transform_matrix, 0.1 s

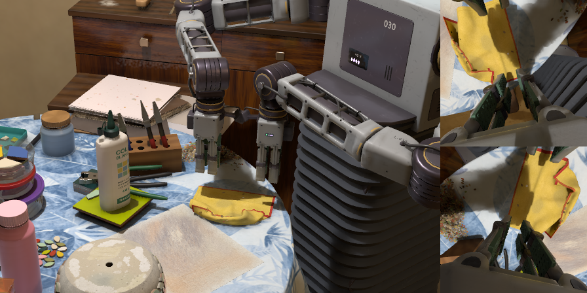R 524 -93 842, -1 -1 -100, 72 69 -1, 22. L 427 16 845, 0 0 -100, -72 -70 0, 22. Camera 1283 1019 1659, -50 -71 -50, -82 56 3
right matrix: -0.693 0.721 -0.006 0.524 0.721 0.693 -0.014 -0.093 -0.006 -0.014 -1.000 0.842; gripper: 0.022
left matrix: 0.698 -0.716 0.004 0.427 -0.716 -0.698 0.000 0.016 0.003 -0.003 -1.000 0.845; gripper: 0.022

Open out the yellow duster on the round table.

right matrix: -0.692 0.721 -0.005 0.524 0.721 0.692 -0.014 -0.093 -0.006 -0.014 -1.000 0.839
left matrix: 0.698 -0.716 0.004 0.426 -0.716 -0.698 0.000 0.015 0.003 -0.003 -1.000 0.843
